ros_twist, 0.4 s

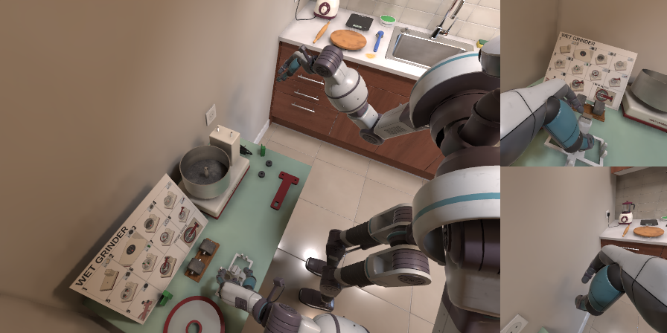R 559 -464 370, 64 10 -77, 17 -99 1, 17, tips 21 32 153, 23 84 155, 8 55 93. L 466 312 116, 29 -64 -71, -91 -41 0, 35, tips 21 -20 153, 22 -96 155, 9 -54 92. Base. Camera 384 512 1030, 16 -56 -81, -94 -34 4

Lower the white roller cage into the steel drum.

right_twist: {linear: {x: 0.000, y: 0.000, z: 0.000}, angular: {x: 0.00, y: 0.00, z: 0.00}}
right_gripper: {position: 0.017}
right_thumb: {thumb_x: 0.000, thumb_y: 0.000, thumb_z: 0.000}
right_index: {index_x: 0.000, index_y: 0.000, index_z: 0.000}
right_middle: {middle_x: 0.000, middle_y: 0.000, middle_z: 0.000}
left_twist: {linear: {x: 0.000, y: 0.000, z: 0.000}, angular: {x: 0.00, y: 0.00, z: 0.00}}
left_gripper: {position: 0.023}
left_thumb: {thumb_x: 0.000, thumb_y: -0.022, thumb_z: 0.000}
left_index: {index_x: 0.002, index_y: 0.017, index_z: 0.000}
left_middle: {middle_x: 0.000, middle_y: 0.000, middle_z: 0.000}
cmd_vel: {linear: {x: 0.000, y: 0.000}, angular: {z: 0.000}}
